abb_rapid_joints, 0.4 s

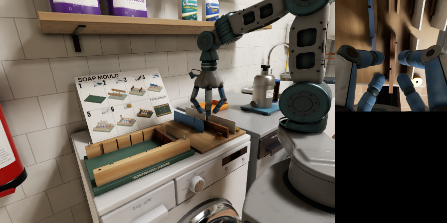R joints 54 -65 -2 115 -1 66 149, 458 -77 105, 1 1 -100, -74 -68 -2, 36, tips 0 -28 157, 28 0 157, 0 28 157, -28 0 157. Torso joints 520. Base. Camera 7 466 327, 76 -57 -30, -61 -79 -7
MoveAbsJ [54.4,-64.6,-2.3,115.3,-1.3,66.0,148.7], vmax, fine, tool0;
g_MoveTo 36.5;
Set_thumb [0.0,-27.8,157.1];
Set_index [27.8,0.0,157.3];
Set_middle [0.0,27.7,157.4];
Set_ring [-28.1,0.0,157.5];
Set_torso [520.1];
Set_base [0.0,0.0,0.0];

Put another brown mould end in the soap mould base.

MoveAbsJ [53.9,-64.2,-0.8,116.4,-0.1,64.4,149.9], vmax, fine, tool0;
g_MoveTo 36.6;
Set_index [28.2,0.0,157.2];
Set_middle [0.0,28.1,157.3];
Set_ring [-28.8,0.0,157.5];
